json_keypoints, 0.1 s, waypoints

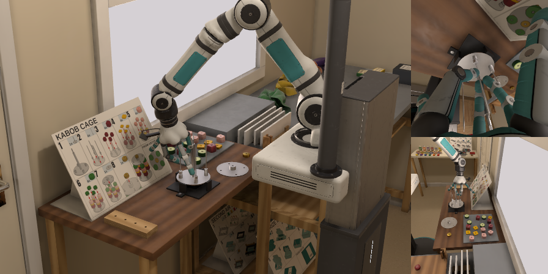R 502 111 979, -5 -29 -96, -27 -92 29, 13, tips 0 -14 147, 111 -36 131, 9 11 147, -9 11 147, -112 -36 130. Base. Camera -640 1687 1918, 50 -76 -41, -84 -55 0
{"arm": {"points": [507.8, 145.9, 1093.5, 505.9, 126.1, 974.0, 497.1, 96.1, 983.6], "thumb": [0.0, -14.1, 146.9], "index": [110.8, -36.4, 131.0], "middle": [8.7, 11.5, 146.9], "ring": [-9.0, 11.4, 147.2], "little": [-111.9, -36.4, 130.0]}, "base": [0.0, 0.0, 0.000]}

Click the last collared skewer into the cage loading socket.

{"arm": {"points": [490.3, 170.4, 1065.3, 499.1, 126.8, 952.6, 501.3, 98.0, 968.8], "thumb": [0.0, -14.3, 146.9], "index": [113.2, -37.1, 128.6], "middle": [8.8, 11.7, 147.0], "ring": [-8.4, 12.2, 147.3]}, "base": [-0.3, 0.1, 0.000]}
